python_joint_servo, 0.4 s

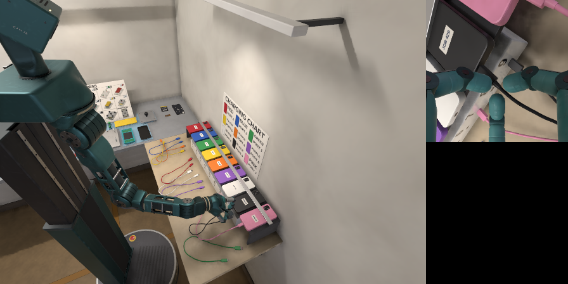R joints 13 2 92 63 -38 115, 569 2 112, 57 23 -79, -74 -27 -61, 16, tips 0 -16 137, 14 8 136, -14 8 136. Torso joints 822. Base. Camera 446 -523 1016, 5 74 -67, 100 -4 3
arm.servo_j([0.225, 0.043, 1.604, 1.102, -0.656, 2.011])
arm.gripper.move(0.016)
arm.move_thumb(0.000, -0.016, 0.137)
arm.move_index(0.014, 0.008, 0.136)
arm.move_middle(-0.014, 0.008, 0.136)
torso.move(0.822)
base.move(0.000, 0.000, 0.000)

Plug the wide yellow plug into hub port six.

arm.servo_j([0.252, -0.008, 1.729, 1.058, -0.752, 2.045])
arm.gripper.move(0.015)
arm.move_thumb(0.000, -0.015, 0.137)
arm.move_middle(-0.013, 0.008, 0.136)
base.move(0.000, 0.000, 0.001)
